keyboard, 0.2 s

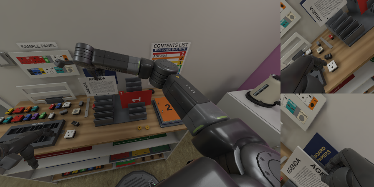R -256 307 475, -4 99 17, -31 -17 94, 0, tips 16 42 124, 21 55 126, 3 53 125, -13 51 122, -27 50 109. L -391 436 135, 0 100 0, 8 0 -100, 96, tips 15 12 123, 21 -106 124, 4 -106 125, -13 -107 122, -28 -104 102. Base. Camera 578, 1 67 74, 100 -1 0

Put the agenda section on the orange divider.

R> d13 r39 k5 e2 j1
